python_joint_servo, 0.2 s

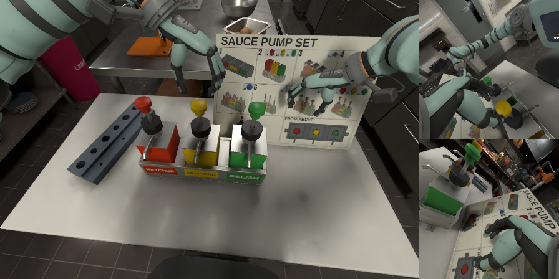R joints 67 67 -34 103 120 -87 12, 539 -197 169, 0 1 -100, 49 87 0, 50, tips 12 8 104, 20 70 105, 5 70 105. L joints 97 56 -50 98 152 -97 11, 451 59 281, -19 -1 -98, 0 100 -1, 38, tips 14 -12 105, 21 -64 105, 7 -62 105. Torso joints 173. Base. Head 6 41. Camera 189 8 480, 59 7 -80, 10 -100 -2
right.servo_j([1.176, 1.174, -0.591, 1.795, 2.096, -1.510, 0.202])
right.gripper.move(0.050)
right.move_thumb(0.012, 0.008, 0.104)
right.move_index(0.020, 0.070, 0.105)
right.move_middle(0.005, 0.070, 0.105)
left.servo_j([1.697, 0.983, -0.870, 1.703, 2.658, -1.692, 0.198])
left.gripper.move(0.038)
left.move_thumb(0.014, -0.012, 0.105)
left.move_index(0.021, -0.064, 0.105)
left.move_middle(0.007, -0.062, 0.105)
torso.move(0.173)
base.move(0.000, 0.000, 0.000)
head.move(0.099, 0.713)

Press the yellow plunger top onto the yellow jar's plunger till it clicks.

right.servo_j([1.175, 1.174, -0.591, 1.795, 2.095, -1.510, 0.201])
right.move_thumb(0.013, 0.007, 0.104)
left.servo_j([1.774, 0.989, -0.851, 1.661, 2.648, -1.734, 0.191])
left.gripper.move(0.059)
left.move_thumb(0.013, -0.003, 0.105)
left.move_index(0.020, -0.075, 0.105)
left.move_middle(0.006, -0.075, 0.105)
head.move(0.099, 0.714)
